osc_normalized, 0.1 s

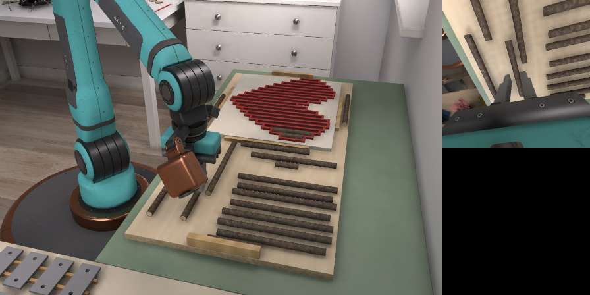R 348 -409 56, 0 0 -100, 94 -34 0, 22. Camera 371 -1155 603, 4 85 -52, 100 -6 -2

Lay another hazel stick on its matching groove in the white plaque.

[0.000, 0.000, 0.000, 0.000, 0.000, 0.000, 0.60]
